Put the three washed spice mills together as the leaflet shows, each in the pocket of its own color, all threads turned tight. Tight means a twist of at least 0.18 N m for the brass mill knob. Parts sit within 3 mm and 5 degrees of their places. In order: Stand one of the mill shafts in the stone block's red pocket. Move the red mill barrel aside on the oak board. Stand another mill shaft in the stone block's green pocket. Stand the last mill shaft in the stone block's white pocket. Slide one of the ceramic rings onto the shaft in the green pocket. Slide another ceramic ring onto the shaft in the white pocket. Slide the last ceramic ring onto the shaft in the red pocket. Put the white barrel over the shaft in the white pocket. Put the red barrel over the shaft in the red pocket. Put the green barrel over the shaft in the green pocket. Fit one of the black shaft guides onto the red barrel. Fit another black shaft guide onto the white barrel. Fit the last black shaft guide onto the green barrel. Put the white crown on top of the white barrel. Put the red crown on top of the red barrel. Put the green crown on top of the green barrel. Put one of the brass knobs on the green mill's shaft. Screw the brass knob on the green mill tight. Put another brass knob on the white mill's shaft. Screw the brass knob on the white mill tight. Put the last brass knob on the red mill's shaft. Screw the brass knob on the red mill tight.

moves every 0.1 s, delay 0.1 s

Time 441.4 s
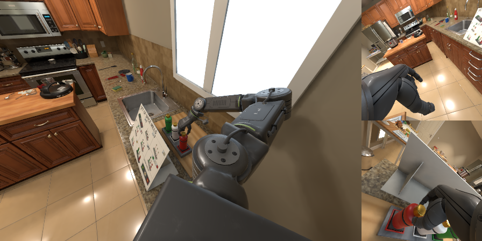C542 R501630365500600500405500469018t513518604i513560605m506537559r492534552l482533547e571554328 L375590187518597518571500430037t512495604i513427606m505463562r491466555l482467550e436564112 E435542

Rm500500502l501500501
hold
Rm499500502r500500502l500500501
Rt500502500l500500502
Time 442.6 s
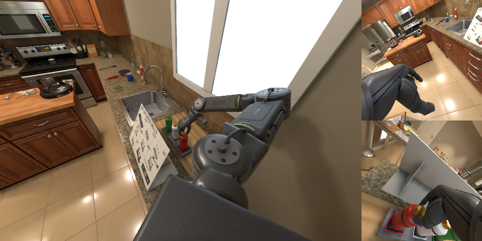C542 R501630365501600500402501480011t512522604i513556605m505537561r492534555l482533550e570554328 L375590187518597518571500430037t512495604i513427606m505463562r491466555l482467550e436564112 E435542

R501499500501549501500t502515496i502486496m500500497l501500498
R500498499501536501500t502515496m500500497r500500498l501500498
R500499500500524501500r500500498
R500499500500519501500m500500497r500500498l500500498
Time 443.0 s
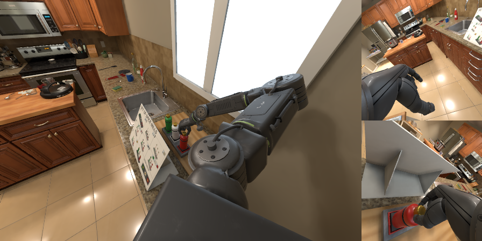C542 R502630366501600500405501530010t512524604i514555605m505537557r492534552l483533547e572543326 L375590187518597518571500430037t512495604i513427606m505463562r491466555l482467550e436564112 E435542

R500500498499516501500r500500498l500500498
R499500497500516501500e492488504
R499499497500516501500m501500498r500500498l500501498
R500499500500517501500
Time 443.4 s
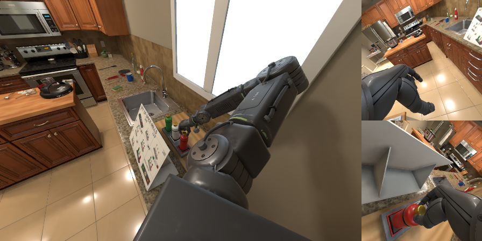C542 R502630365501600499412501547009t512524604i514555605m505537555r492533550l482533545e567533329 L375590187518597518571500430037t512495604i513427606m505463562r491466555l482467550e436564112 E435542

R502499500500525500500e525534482
R502500500500540500500t504514495m500501499r500501499l500501499
R501499500501554500500e518553486
R500499501501564500500
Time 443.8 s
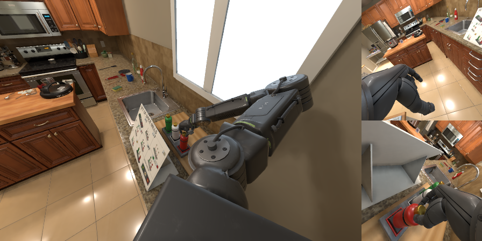C542 R502630365501600499430502571009t513525604i514556605m506537553r492534548l482535543e574543324 L375590187518597518571500430037t512495604i513427606m505463562r491466555l482467550e436564112 E435542

R500499501502556500500
R500499501501537500500t502514496r500501499
R500499501501518500500
hold
